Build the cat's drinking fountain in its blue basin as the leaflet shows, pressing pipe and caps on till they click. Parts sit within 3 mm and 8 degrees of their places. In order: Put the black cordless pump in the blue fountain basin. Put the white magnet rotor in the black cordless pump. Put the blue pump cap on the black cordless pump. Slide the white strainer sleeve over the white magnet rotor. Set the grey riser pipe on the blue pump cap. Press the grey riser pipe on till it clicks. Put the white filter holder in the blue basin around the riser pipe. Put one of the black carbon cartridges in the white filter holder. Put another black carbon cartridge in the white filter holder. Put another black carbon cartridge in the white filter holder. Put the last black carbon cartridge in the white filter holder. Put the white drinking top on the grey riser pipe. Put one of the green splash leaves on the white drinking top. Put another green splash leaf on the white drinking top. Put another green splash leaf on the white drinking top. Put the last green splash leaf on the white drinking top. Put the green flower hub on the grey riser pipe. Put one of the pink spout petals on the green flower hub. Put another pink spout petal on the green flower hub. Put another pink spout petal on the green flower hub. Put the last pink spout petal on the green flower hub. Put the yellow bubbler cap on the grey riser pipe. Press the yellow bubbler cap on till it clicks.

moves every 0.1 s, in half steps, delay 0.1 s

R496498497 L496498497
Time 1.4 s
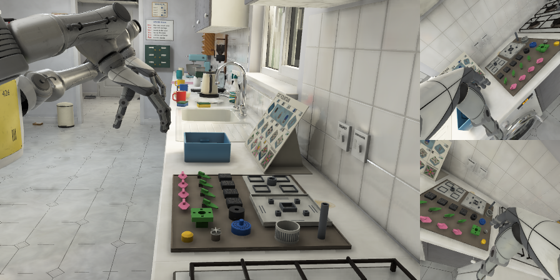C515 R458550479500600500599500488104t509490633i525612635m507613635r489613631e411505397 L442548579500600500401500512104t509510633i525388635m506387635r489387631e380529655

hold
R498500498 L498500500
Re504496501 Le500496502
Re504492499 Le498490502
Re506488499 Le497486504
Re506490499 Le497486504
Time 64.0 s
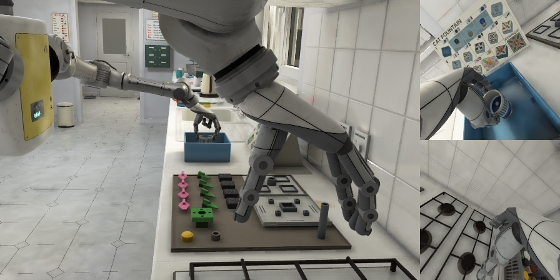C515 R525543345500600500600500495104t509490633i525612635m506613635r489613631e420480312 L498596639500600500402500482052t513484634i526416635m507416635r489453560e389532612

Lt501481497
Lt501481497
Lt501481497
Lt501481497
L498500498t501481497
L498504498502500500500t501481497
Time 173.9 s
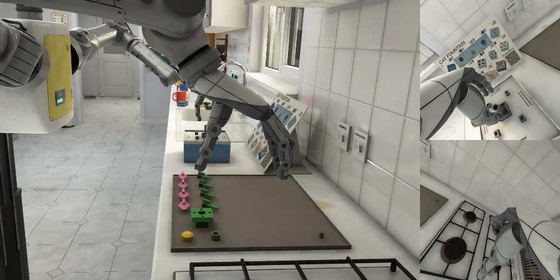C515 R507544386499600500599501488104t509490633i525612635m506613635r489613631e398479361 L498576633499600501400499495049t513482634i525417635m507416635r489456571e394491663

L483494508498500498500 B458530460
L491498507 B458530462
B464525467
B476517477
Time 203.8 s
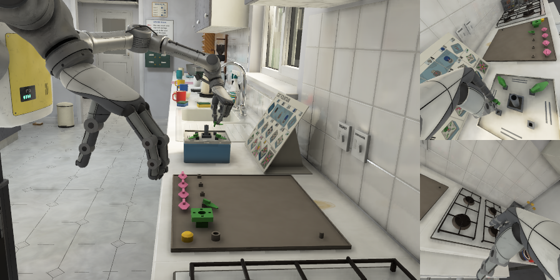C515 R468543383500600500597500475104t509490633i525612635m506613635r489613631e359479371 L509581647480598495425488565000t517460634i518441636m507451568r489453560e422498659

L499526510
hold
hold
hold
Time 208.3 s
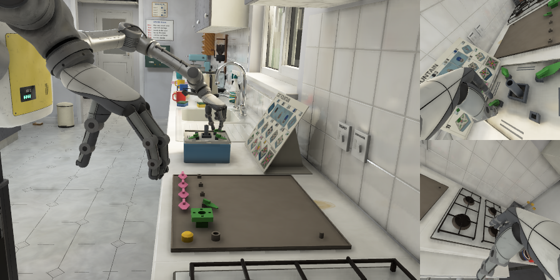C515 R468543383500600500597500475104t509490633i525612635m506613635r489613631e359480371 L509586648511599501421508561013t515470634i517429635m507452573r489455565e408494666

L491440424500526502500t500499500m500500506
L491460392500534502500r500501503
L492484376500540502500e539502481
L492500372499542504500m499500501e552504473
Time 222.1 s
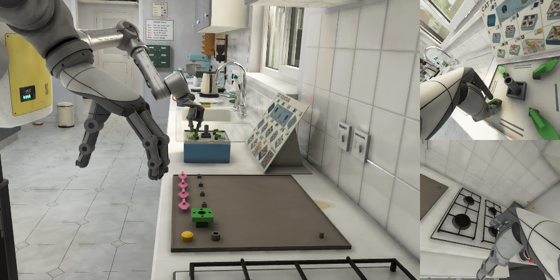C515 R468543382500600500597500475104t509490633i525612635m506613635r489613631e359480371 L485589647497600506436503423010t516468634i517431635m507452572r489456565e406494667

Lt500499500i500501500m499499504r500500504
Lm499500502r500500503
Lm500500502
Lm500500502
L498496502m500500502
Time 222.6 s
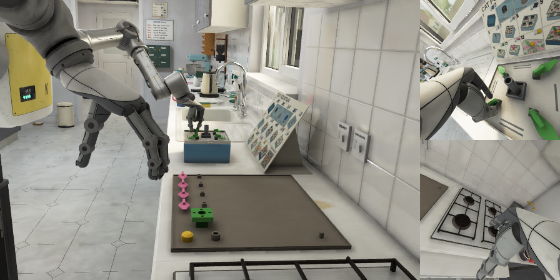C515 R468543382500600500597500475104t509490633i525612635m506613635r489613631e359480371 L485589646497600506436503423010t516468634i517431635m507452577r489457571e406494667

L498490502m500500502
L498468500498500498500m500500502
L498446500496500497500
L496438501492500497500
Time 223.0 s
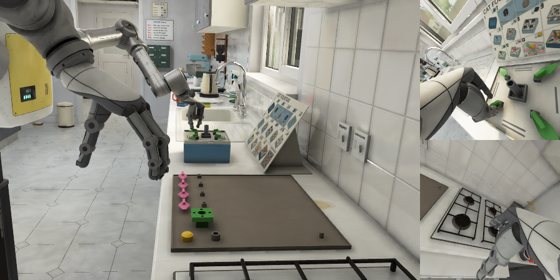C515 R468543382500600500597500475104t509490633i525612635m506613635r489613631e359480371 L486583646498600505436502423009t516468634i517431635m507453580r489457571e403492668

L495444503490500497500
L498466502492500497500
L498488500
hold
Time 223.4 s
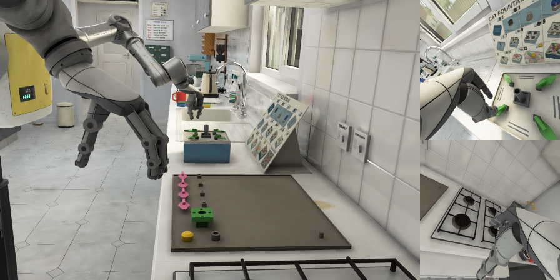C515 R468543382500600500597500475104t509490633i525612635m506613635r489613631e359480371 L485576646500600500436500423009t516468634i517431635m507453580r489457571e398488669

hold
hold
Lt499504502i500494502m500501505
Lt497517503i501481503m499496523
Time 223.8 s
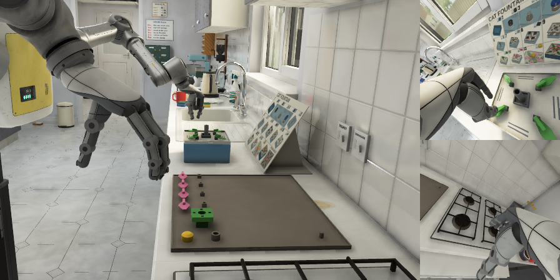C515 R468543382500600500597500475104t509490633i525612635m506613635r489613631e359480371 L485576646500600500436500423011t515469635i517429636m507453581r489457571e398488669

Lt495531501i504468501m498472545
Lt495535497i506468498m499449546
Lt496525496i506478497m500443527
Li505489498m502466507
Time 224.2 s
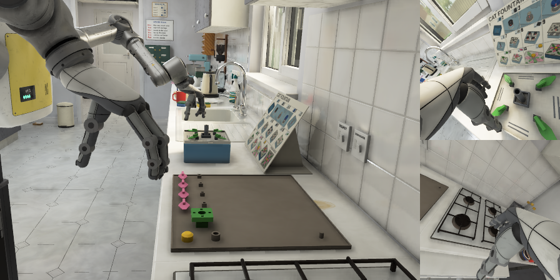C515 R468543382500600500597500475104t509490633i525612635m506613635r489613631e359480371 L485576646500600500436500423092t509506634i523392636m505404635r489457571e398488669

Lm502483500
hold
L498498498t501496501i501500500m500503500
L499492480500502500500t501493501i500504500m500510500
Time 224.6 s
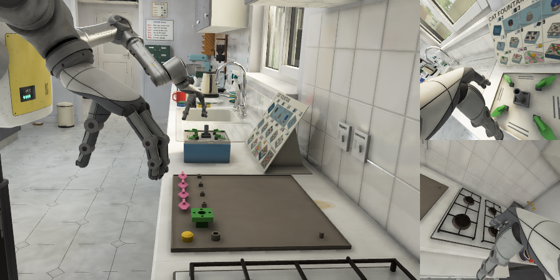C515 R468543382500600500597500475104t509490633i525612635m506613635r489613631e359480371 L485576646500600500436500423103t509509633i525389635m507389635r489457571e398488669

L501488454500506500500t502490500i500507500m500512500
L504492420500510500500t502491500i500508499m500505500e543504484
L505500394500514500500t501497499m500503500e560510478
L507508380502516500500t500498500i500500499e575518470
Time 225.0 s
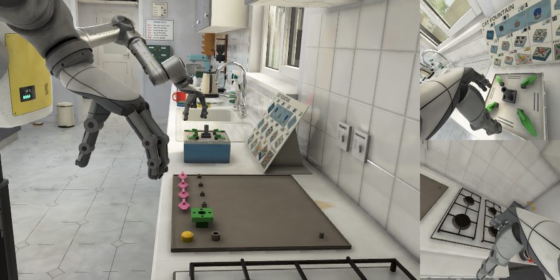C515 R468542382500600500597500475104t509490633i525612635m506613635r489613631e359480371 L486574630500600500431500428082t511498634i525400635m507400635r489457571e406489667

L508514376500516500500t500499500i500502500e585524460
L507516372500518500500e588526454
L507514372500518500500e589528446
L507514372498518500500e588532438
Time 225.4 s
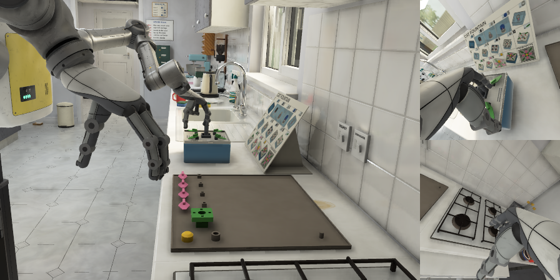C515 R468543382500600500597500475104t509490633i525612635m506613635r489613631e359480371 L489578603500600501422501437080t511497634i525401635m507401635r489457571e424494657

L507516372498518502500e587530432
L506516374500516500500e586528424
L506516374500516500500e581530419
L506516374498518500500e573528412
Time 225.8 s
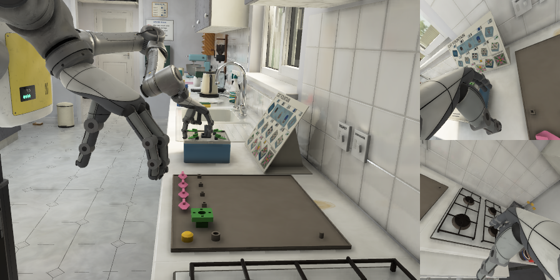C515 R468543382500600500597500475104t509490633i525612635m506613635r489613631e359480371 L491582576500600501415500447080t511497634i525401635m507401635r489457571e442501641

L506516374498518500500e568526409
L508514374500518500500e564526404
L506516374500518500500e557528397
L506514374498518500500e547528398
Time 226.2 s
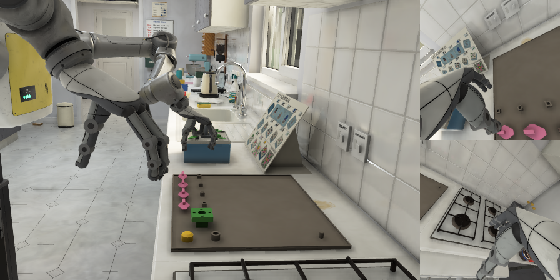C515 R468543382500600500597500475104t509490633i525612635m506613635r489613631e359479371 L493585548499600501409500459080t511497634i525401635m507401635r489457571e455506620

L506514376498518498500e539526397
L508516376498518498500e534522390
L508514374498518500500e526522391
L506514374498518500500e518524391
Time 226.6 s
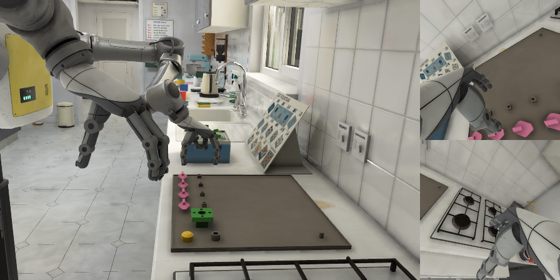C515 R468543382500600500597500475104t509490633i525612635m506613635r489613631e358480371 L495589520499600501404499471080t511497634i525401635m507401635r489457571e463511597

L506514376498518498500e512522389
Re506504499 L508518376498518498500e504524389
L508520378498516498500e496530388
L507524384496516497500e489530393
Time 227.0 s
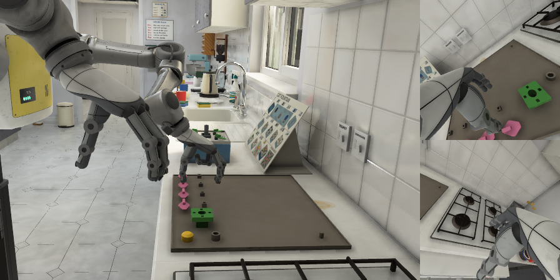C515 R468542382500600500597500475104t509490633i525612635m506613635r489613631e358479371 L497593493499600501401499483080t511497634i525401635m507401635r489457571e464515574

L504532400496514497500e485532407
L506534432498510498500
L503532464
L502520488
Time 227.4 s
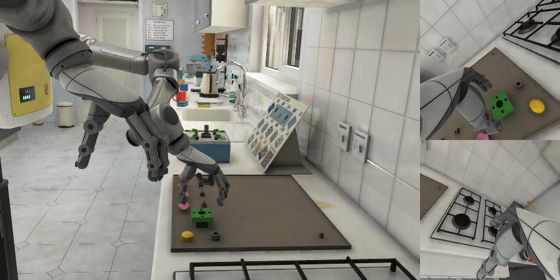C515 R468543382500600500597500475104t509490633i525612635m506613635r489613631e359480371 L498601476499600501400500491080t511497634i525401635m507401635r489457571e461521558

hold
hold
L499498504498500500500
hold
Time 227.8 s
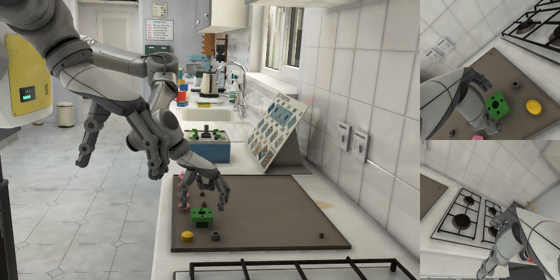C515 R468543382500600500597500475104t509490633i525612635m506613635r489613631e359480371 L498602476500600500400500491080t511497634i525401635m507401635r489457571e461522558

hold
Le493540507
L498496502e484582514
Le476600513
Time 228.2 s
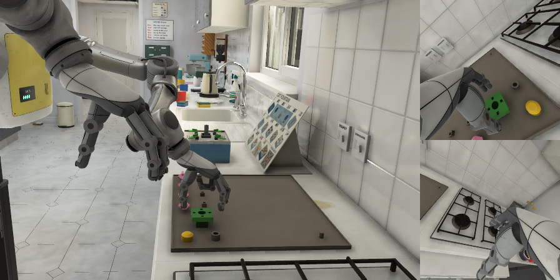C515 R468543382500600500597500475104t509490633i525612635m506613635r489613631e359479371 L498601476500600500400500491080t511497634i525401635m507401635r489457571e459530560

L497500504e469600506
Le462596497
Le455592489
Le450588483
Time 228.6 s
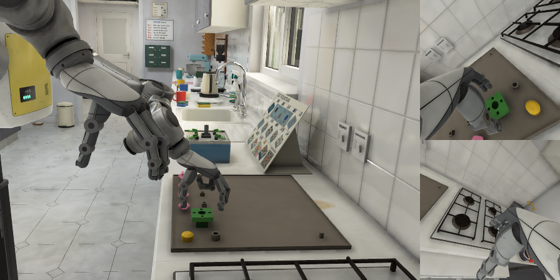C515 R468543382500600500597500475104t509490633i525612635m506613635r489613631e359479371 L498601476499600500400499491080t511497634i525401635m507401635r489457571e452550561

Le458566480
hold
hold
hold
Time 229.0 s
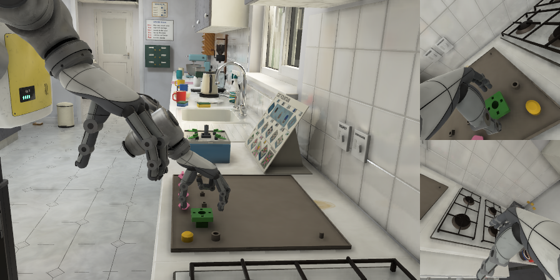C515 R468543382500600500597500475104t509490633i525612635m506613635r489613631e359480371 L498602476500600500400500490080t511497634i525401635m507401635r489457571e447558559

hold
L497508504t500498500i500501500m500501500
L497520504t501495500i500505500m500505500
L497524504t501492500i500508500m500508500
L497520504t502490500i500510500m500510500
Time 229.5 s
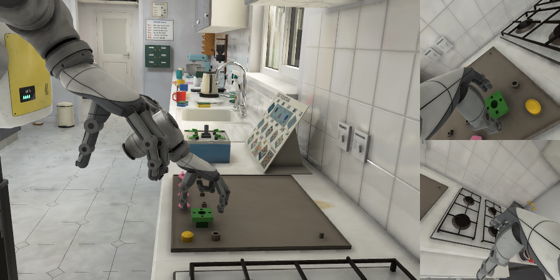C515 R468543382500600500597500475104t509490633i525612635m506613635r489613631e359480371 L498605476500600500400500490073t511494634i525405635m507404635r489457571e446560559

L500514502t502490500i500510500m500510500
L500508502t501496500i500505500m500505500
Lt500501500i500505500m500505500
L497500504t500494500
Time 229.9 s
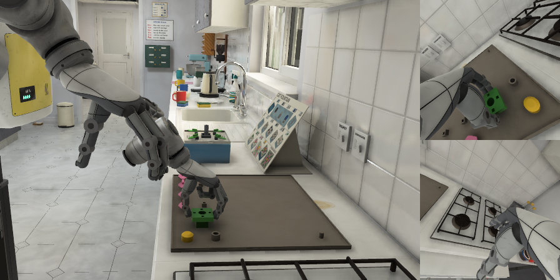C515 R468543382500600500597500475104t509490633i525612635m506613635r489613631e359480371 L498608476500600500400500490055t513485634i525414635m507414635r489457571e445561559

Lt501478497i499511499m500510498r500500498
Lt503462491i499517497m499516495r500500497
Lt504460488i498519496m499518494r500500497
Lt504460488i498521495m499520494r500500497
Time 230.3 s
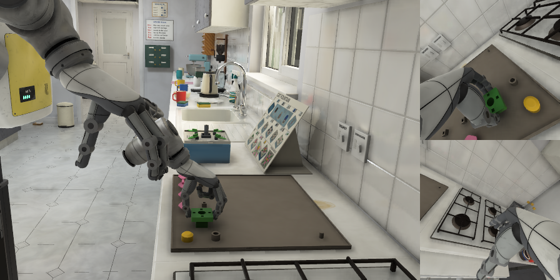C515 R468543382500600500597500475104t509490633i525612635m506613635r489613631e359480371 L498608476500600500400500490050t513483634i526417635m507416635r489457569e445561559

Lt503464490i498520496m500519495r500500497
Lt502469493i499517497m500516496r500500497
L499486506t501477495i499512498m500512497r500499497
L498466512t501483497i500509499m499509498r500499497
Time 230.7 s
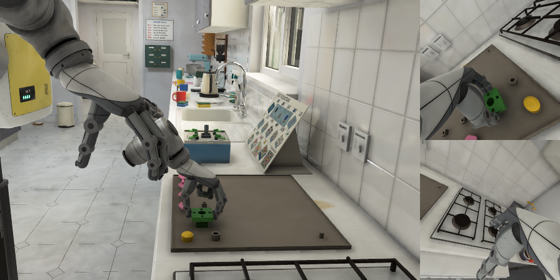C515 R468543382500600500597500475104t509490633i525612635m506613635r489613631e359480371 L498608476500600500400500490050t513483634i526417635m507416635r489457565e445561559

L497448534t500488498i500507499m499507499r500499497
L498442570498500502500t500490499i500506499m500505499
L499446601t500487498i499507499m500507498r500499498e515496591
L499454619498500502500t501480497i499509499m500509498r500498499e511498605
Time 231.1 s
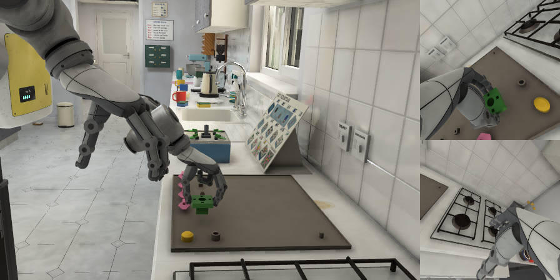C515 R468543382500600500597500475104t509490633i525612635m506613635r489613631e359479371 L498597486500600499400499490051t513484634i526417635m507416635r489455561e448560573

L500462625497500504500t502472495i498513498m499513497e502500609
L502470628t502470494i498514498m499514497e494500610
L500472627499502504500t502470493i499515497m499514496e486496609
L499474629499502504500t502472494e480492612
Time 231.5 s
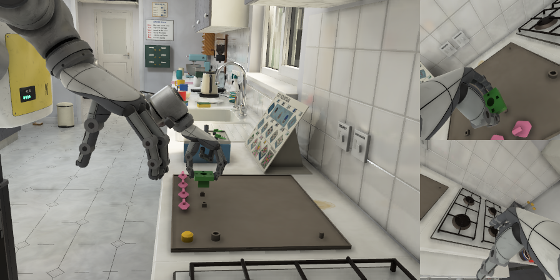C515 R468543382500600500597500475104t509490633i525612635m506613635r489613631e359479371 L498590512499600497400498491050t513483634i525417635m507417635r489453561e447560597

L499474629499500504500t502474495i499514498m500513497e474488611
L499476629t501475495i499513498m500512497e470484607
L499474629497500504500t501477496i499511499m500511498e464478608
L499474629t501479497i499510499m500510498e458474605
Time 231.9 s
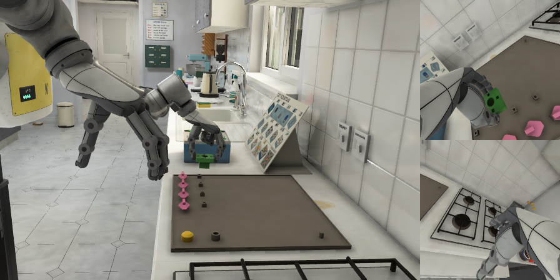C515 R468543382500600500597500475104t509490633i525612635m506613635r489613631e359480371 L498585539497600496400497491050t513484634i526417635m507417635r489453561e440557621

L499474629497500504500t501481497m499509498e453470600
L499474629t501483498i499509499e447466597
L501474630498500502500t501484498i499508499m499508498e442460593
L500474627498500502500t501484498e439456586
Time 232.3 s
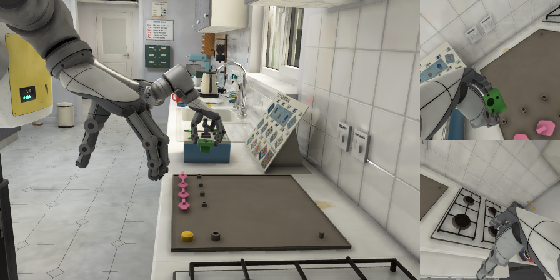C515 R468543382500600500597500475104t509490633i525612635m506613635r489613631e359480371 L498579566495600494400495492051t513484634i526417636m507417636r489453561e428550643

L499474629t501484498e438452580
L500474627498500502500t501483497m500508498
L500474627497498504500t501482497
L499474629t501481497i499509498
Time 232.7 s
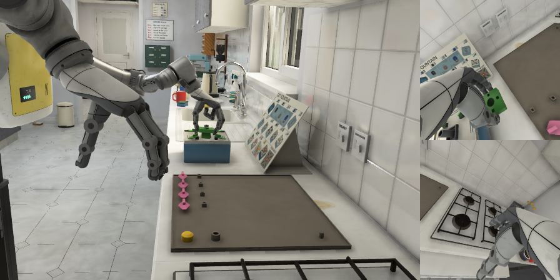C515 R468543382500600500597500475104t509490633i525612635m506613635r489613631e359480371 L499574593494599492401493492051t513484634i526417636m507417636r489453561e414539659

L499476629498500502500t501479497i499510498m500510498
L500478627498500502500t501478496i499511498m500510497
L500482623t501476496m500511497
L499490617498500502500t501476496i499512498
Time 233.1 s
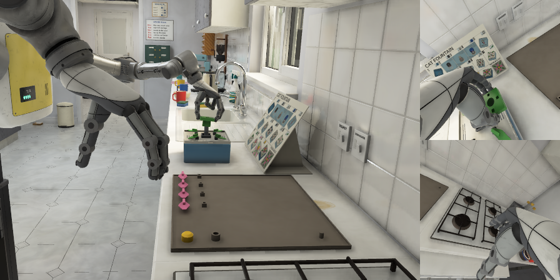C515 R468543382500600500597500475104t509490633i525612635m506613635r489613631e359480371 L499569620492599491401491492050t513484634i526417635m507417635r489453561e400528669

L499504593t501476495m499511497
L498520558t501476495
L498524526t501477496i499511498
L499512508t501477496
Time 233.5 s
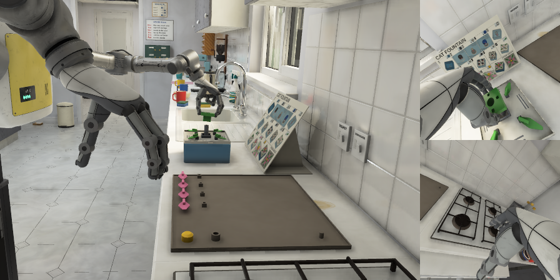C515 R468543383500600500597500475104t509490633i525612635m506613635r489613631e359480371 L499572637491599489401490492050t513484634i526417635m507417635r489453561e395525672

Lt501478496
Lt501478496
Lt501478496m500510497
Lt501478496
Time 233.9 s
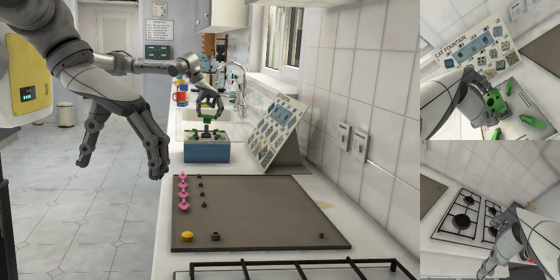C515 R468543382500600500597500475104t509490633i525612635m506613635r489613631e359480371 L499573637491599490401490492050t513484634i526417635m507417635r489453561e395525672

Lt501478496
L498504500502498500500t501478496
L498508500t501477496
L498508500502498498500t502477496
